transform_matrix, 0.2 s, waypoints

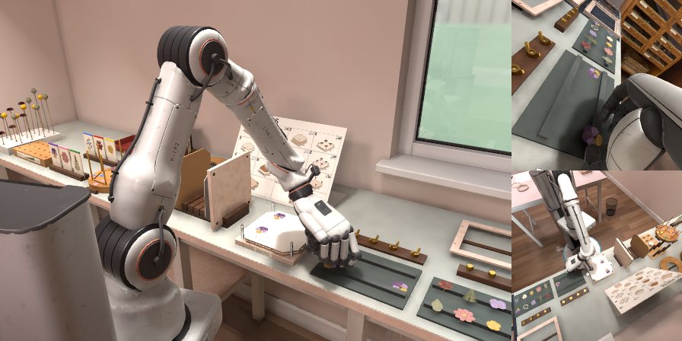R 439 -312 22, -1 -3 -100, -47 -88 3, 24, tips 23 34 155, 23 99 157, 9 61 105, -14 57 94, -31 56 85. Base. Camera -453 -385 664, 88 27 -39, 28 -96 -2
matrix: 0.884 -0.467 -0.011 0.439 -0.467 -0.884 -0.026 -0.312 0.002 0.028 -1.000 0.022; gripper: 0.024; thumb: 0.023 0.034 0.155; index: 0.023 0.099 0.157; middle: 0.009 0.061 0.105; ring: -0.014 0.057 0.094; little: -0.031 0.056 0.085
base: 0.000 0.000 0.000

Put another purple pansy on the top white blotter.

matrix: 0.884 -0.467 -0.009 0.439 -0.467 -0.884 -0.027 -0.313 0.005 0.028 -1.000 0.014; index: 0.023 0.098 0.157; little: -0.030 0.056 0.085
